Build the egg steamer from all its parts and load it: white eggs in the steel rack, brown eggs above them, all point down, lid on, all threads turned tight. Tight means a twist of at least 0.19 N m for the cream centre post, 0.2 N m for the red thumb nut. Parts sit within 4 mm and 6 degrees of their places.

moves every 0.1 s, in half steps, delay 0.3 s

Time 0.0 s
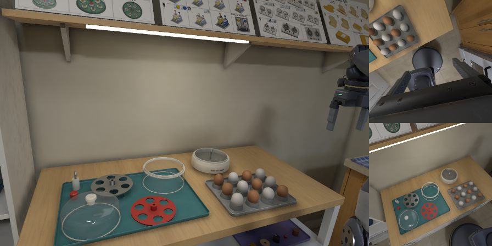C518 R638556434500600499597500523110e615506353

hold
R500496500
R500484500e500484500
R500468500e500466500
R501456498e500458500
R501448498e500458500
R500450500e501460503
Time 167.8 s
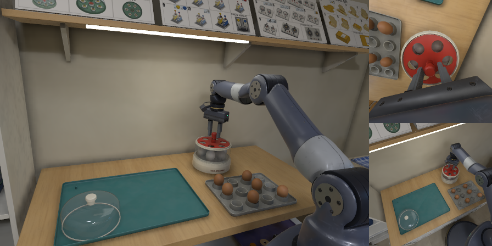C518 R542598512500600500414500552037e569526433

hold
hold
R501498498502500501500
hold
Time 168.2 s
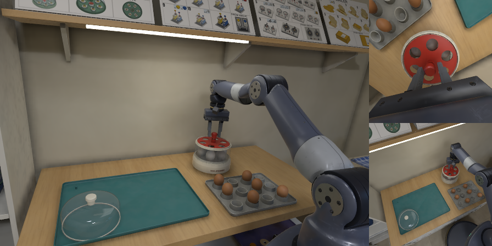C518 R542598512500600500401500490037e569526433

R501498498500500500500
hold
hold
R501498498500500500463
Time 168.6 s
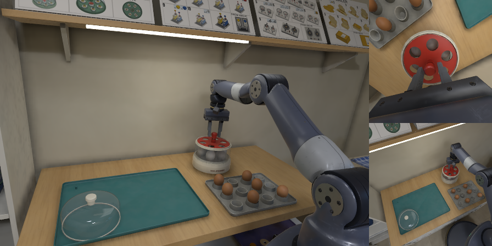C518 R542598512500600500401500490037e569526433

hold
hold
hold
R499498497500508500500
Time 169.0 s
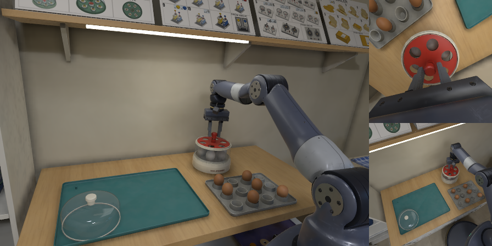C518 R542598512500600500401500490030e569526433

R499498497500546500500
R499498497502588501500
R499500497502608501500
R499500497499610502500
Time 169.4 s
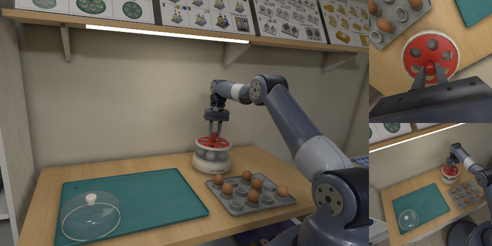C518 R542598512500600500400500497026e569526433

R499498497499612502500
R499498497500610500500
R499498497502612501500
R498498499501614503500
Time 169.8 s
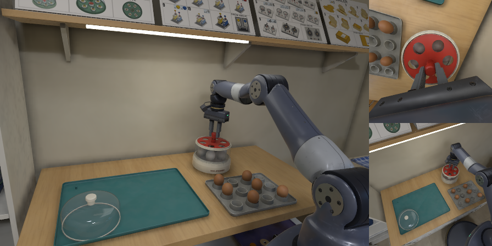C518 R542598512500600500427500568026e569526433

R498498499501612503500
R498498499502612501500
R498498499502612501500
R498498499501610503500
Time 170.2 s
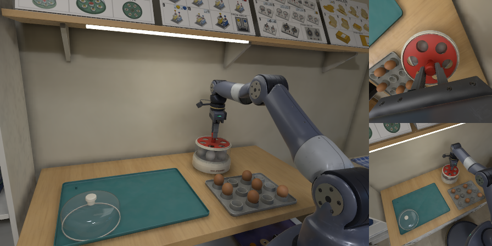C518 R542598512500600500502500600026e569526433

R498498499502612501500
R498498499502612501500
R498498499502612501500
R500498500502610501500
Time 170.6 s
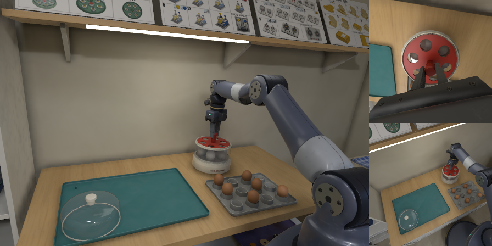C518 R542598512500600499575500566026e569527433

R500498500502612501500
R500498500502612501500
R500498500502610501500
R500498500502610501500
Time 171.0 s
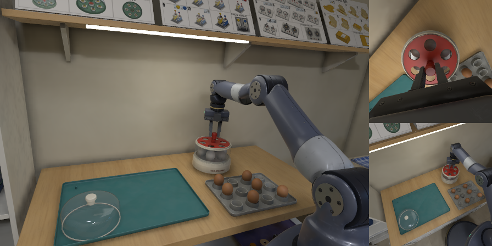C518 R542599512500600499599500488026e569527433

R500498500502610501500
R501498498500610500500
R501498498500610500500
R499498497502612501500
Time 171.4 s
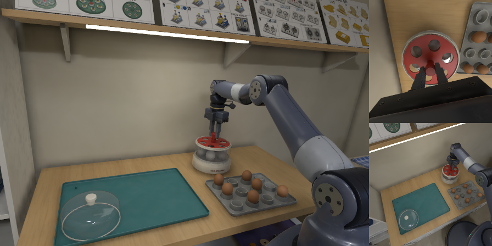C518 R542599512500600499557499418026e569527433

R499498497500612500500
R501498498500612500500
R501498498502610501500
R501498498500602500500
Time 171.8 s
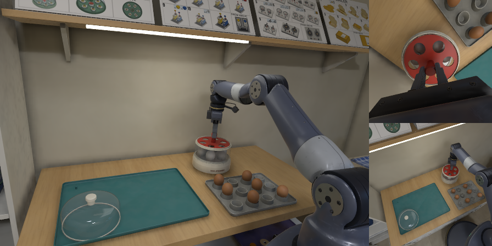C518 R542599512500600500478500402026e569526433

R499498497500564500500
R499498497500526500511
hold
hold
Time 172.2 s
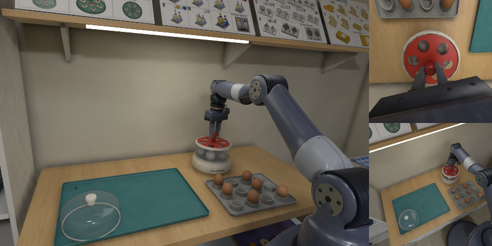C518 R542599512500600500417500445026e569526433

hold
R503500499502490501500
R503500499502450501500
R501498498500406500500
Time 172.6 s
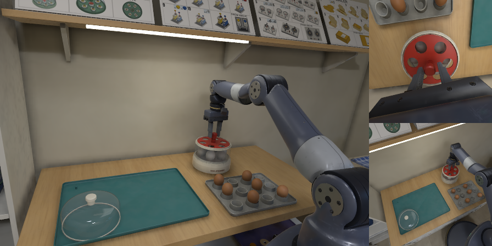C518 R542599512500600500414500449037e569526433

R501498498498386499500
R501498498500380500500
R501498498500382500500
R501498498500382500500
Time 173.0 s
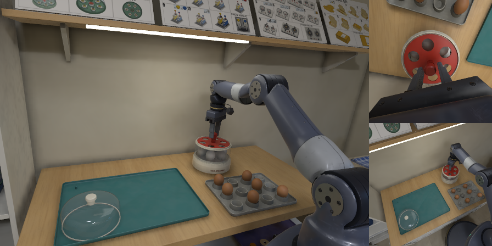C518 R542599512500600500448500415037e569526433

R501500498500380500500
R501498498500378500500
R501498498502382501500
R501498498502380501500
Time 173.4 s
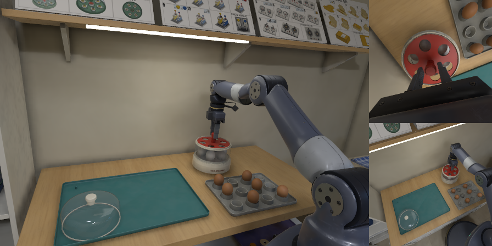C518 R542599512500600499534499406037e569527433

R503498499501382498500
R501498498501380498500
R499498497500382500500
R502498497500380500500
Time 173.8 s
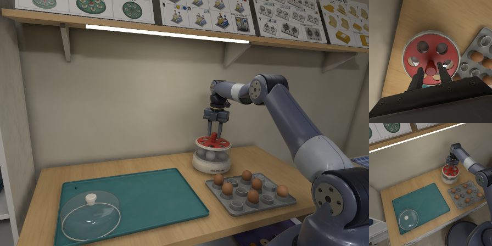C518 R542599512500600500595500468037e569526433

R504500498501382498500
R501498498501380498500
R499498497500380500500
R501498498500380500500
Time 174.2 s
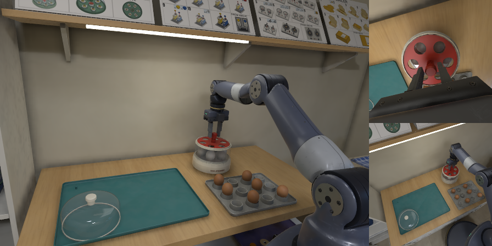C518 R542599512500600500584500554037e569526433

R503498499501380498500
R501498498501382498500
R501500498500380500500
R501500498500380500500
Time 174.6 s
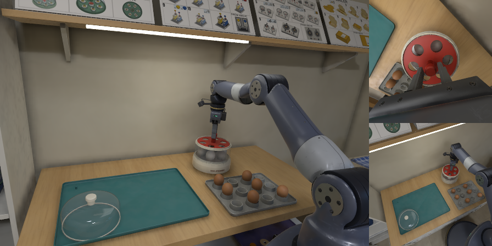C518 R542599512500600500510500599037e569526433

R501498498501380498500
R501496498501380498500
R501498498500380500500
R501500498500386500500
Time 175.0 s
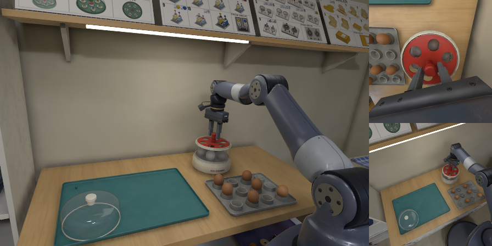C518 R542599512500600500428500570037e569526433

R501498498500432500500
R501496498500474500500
hold
hold
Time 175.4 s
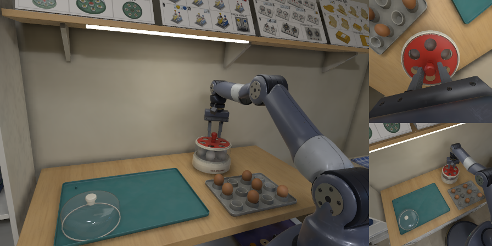C518 R542599512500600500400500494037e569527433

R501500498502502501463
hold
R501498498500500500500
hold
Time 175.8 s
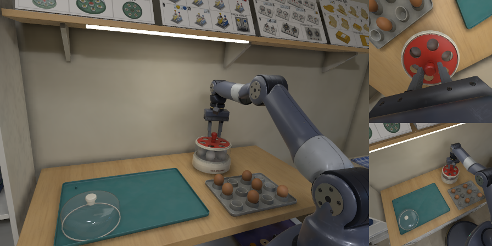C518 R542599512500600500401500489037e569527433

R499498497500508500500
R499498497500546500500
R499498497500588500500
R499498497500608500500
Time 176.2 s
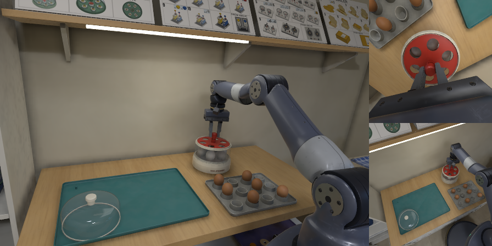C518 R542599512500600500400500490027e569526433

R499498497499612502500
R499498497499610502500
R499498497500614500500
R499498497502610501500
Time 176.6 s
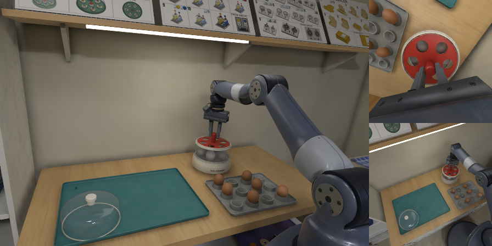C518 R542599512500600500414500551027e569526433

R498498499501612503500
R498498499501610503500
R498498499502614501500
R498498499502610501500
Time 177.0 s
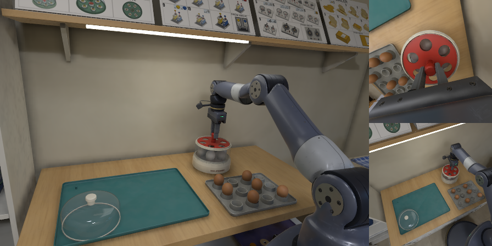C518 R542599512501600500481500598027e569526433

R498498499501612503500
R498498499502612501500
R498498499502610501500
R498498499502608501500
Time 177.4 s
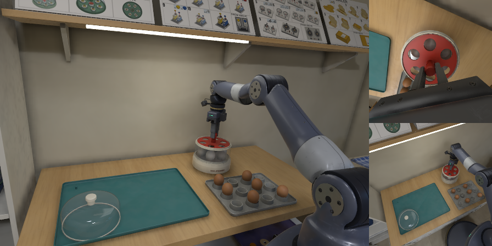C518 R542599512501600500560500580027e569526433

R500498500502610501500
R500498500502614501500
R500498500502612501500
R500498500502610501500
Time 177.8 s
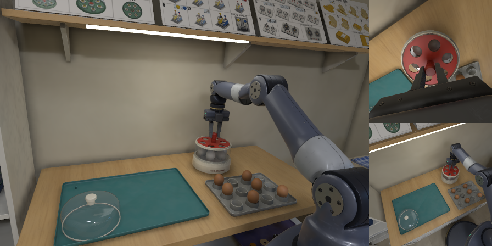C518 R542599512500600499600500509027e569527433

R500498500502610501500
R500498500502610501500
R500498500502612501500
R501498498502614501500
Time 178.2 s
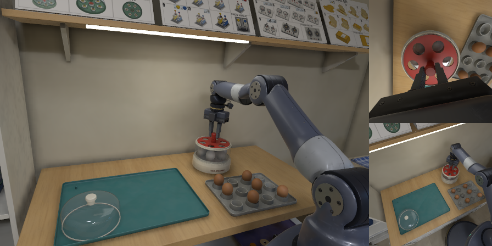C518 R542599512500600499574499432027e569527433

R501498498500612500500
R501498498500610500500
R501498498502610501500
R501498498500612500500
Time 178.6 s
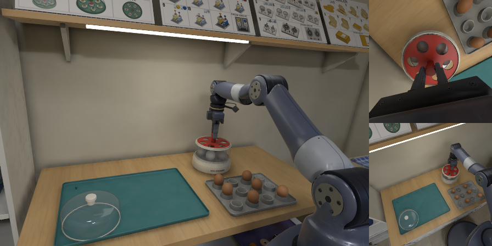C518 R542599512500600499498499400027e569527433

R501498498500602500500
R501498498500566500500
R499498497500524500511
hold
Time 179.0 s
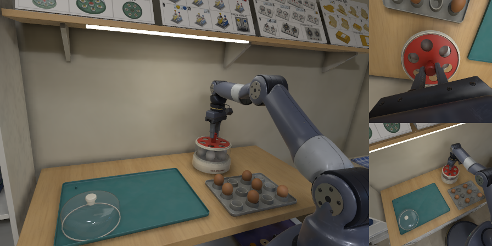C518 R542599512500600500426500433027e569527433

hold
hold
R503498499500490500500
R503498499500450500500
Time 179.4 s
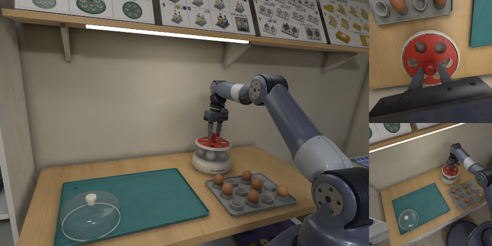C518 R542599512500600500414500449038e569526433

R501498498500406500500
R501498498500386500500
R501498498500380500500
R501498498500382500500
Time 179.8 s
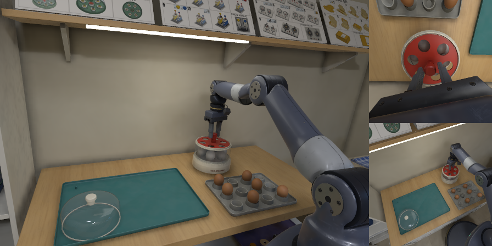C518 R542599512500600499430500429038e569527433

R501498498502382501500
R501500498502378501500
R501498498500380500500
R501498498501380498500
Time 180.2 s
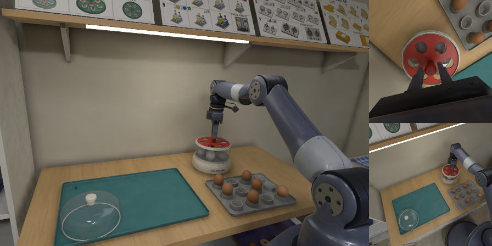C518 R542599512500600499511499401038e569527433

R501498498501378498500
R502498497500380500500
R502500497500382500500
R501498498500382500500
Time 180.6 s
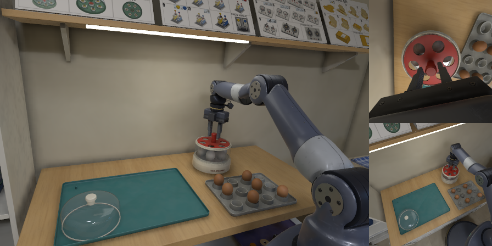C518 R542599512500600500585500448038e569526433

R501498498501378498500
R501500498501380498500
R501498498500380500500
R501498498500382500500
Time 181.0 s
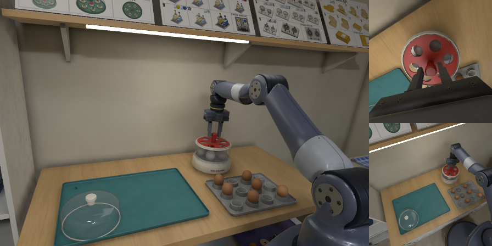C518 R542599512500600500594500534038e569526433

R501498498501382498500
R501498498501380498500
R501498498500378500500
R501498498500380500500
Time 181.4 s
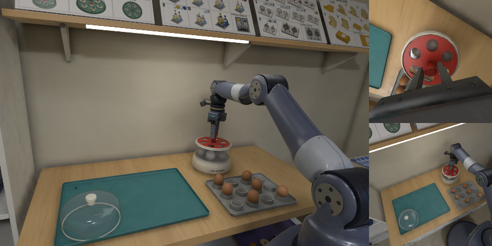C518 R542599512500600500532500595038e569526433

R501498498501382498500
R501498498501382498500
R501498498500382500500
R501498498500382500500
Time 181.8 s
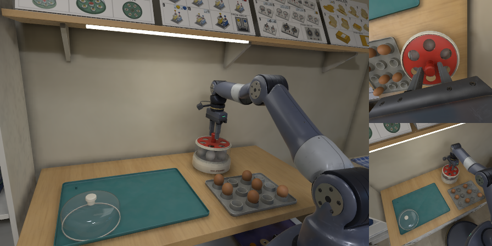C518 R542599512500600500445500584038e569526433

R503498499500388500500
R501498498500430500500
hold
hold
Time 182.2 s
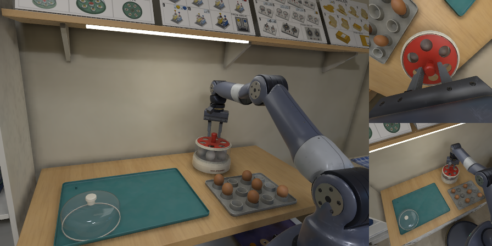C518 R542599512500600500400500510038e569527433

hold
R501498498502500501463
hold
R501498498500500500500
R499498497
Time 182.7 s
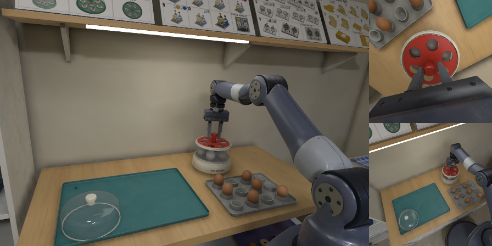C518 R542599512500600500401500490038e569527433

hold
hold
R499498497500526500500
R499498497500570500500
R499498497499600502500
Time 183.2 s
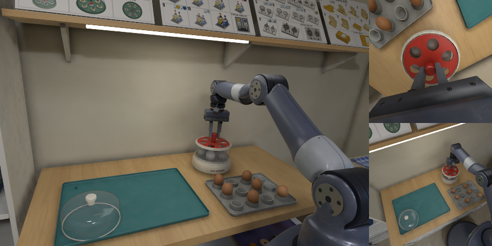C518 R542599512500600500401500490027e569526433

R499498497499610502500
R499498497499612502500
R499498497499610502500
R499498497499610502500
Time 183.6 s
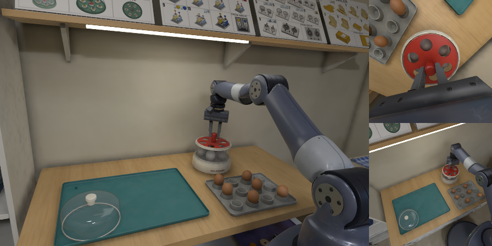C518 R542599512500600500405500532027e569526433

R499498497501612503500
R498498499501612503500
R498498499501610503500
R498498499502610501500
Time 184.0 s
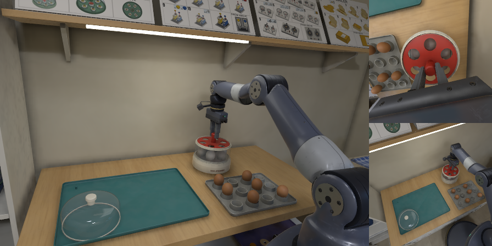C518 R542599512501600500461500592027e569526433

R498498499502610501500
R498498499502612501500
R498498499502614501500
R498498499502612501500
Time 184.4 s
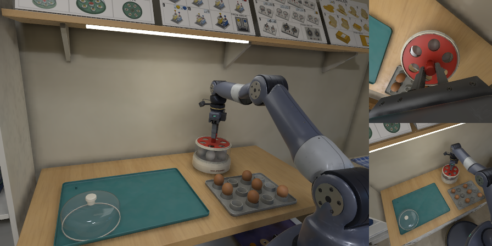C518 R542599512501600500542500591027e569527433

R500498500502610501500
R500498500502612501500
R500498500502610501500
R500498500502612501500
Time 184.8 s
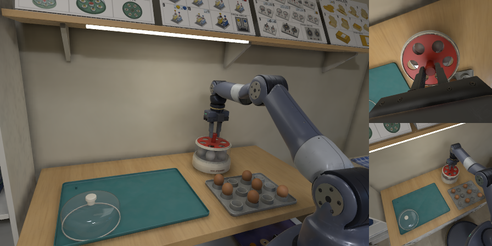C518 R542599512501600499596500530027e569527433

R500498500502612501500
R500498500502610501500
R500498500502610501500
R500498500502610501500
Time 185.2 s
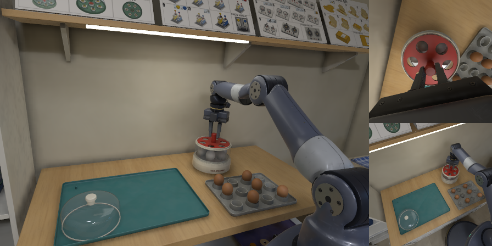C518 R542599512500600499586499448027e569527433

R501498498500612500500
R501498498500610500500
R501498498500612500500
R501498498500614500500
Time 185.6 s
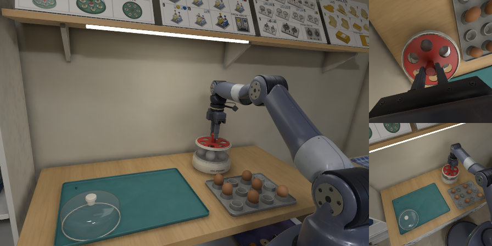C518 R542599512500600499519499402027e569527433

R501498498500614500500
R501498498500586500500
R501498498500540500500
R499498497500510500510
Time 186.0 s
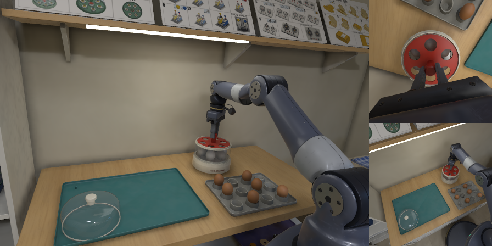C518 R542599512500600500440500420027e569527433

hold
hold
hold
R503500499500474500500
